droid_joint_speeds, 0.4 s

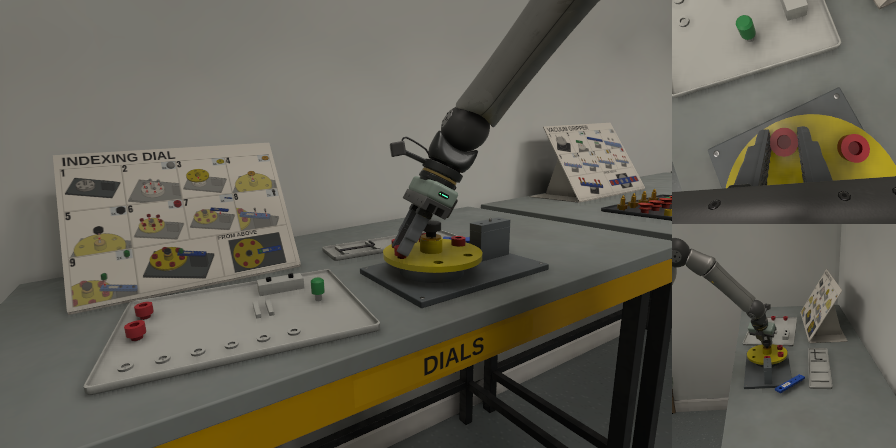R joints 90 27 10 111 41 34 -94, 211 -510 74, 46 -18 -87, -36 -93 0, 25. Torso joints 499. Camera 587 10 260, -42 -88 -22, -89 44 -6

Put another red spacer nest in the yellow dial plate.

[0.01, 0.02, 0.01, 0.00, 0.01, -0.02, -0.03, 1.00, 0.000]
